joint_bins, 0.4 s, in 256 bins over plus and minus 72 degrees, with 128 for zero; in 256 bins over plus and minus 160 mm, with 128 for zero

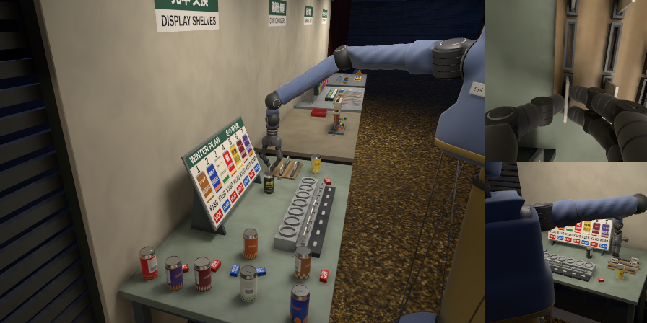R joints 74 85 -104 82 -60 2 -52, 529 -864 57, 1 -1 -100, -76 65 -1, 3, tips 0 -13 174, 15 13 176, -15 12 177. Torso joints 905. Base. Camera 1285 725 797, -32 -87 -38, -94 35 -1

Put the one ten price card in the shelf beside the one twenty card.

128 128 128 128 128 128 128 0 128 143 121 128 115 123 128 115 123 128 128 128 128
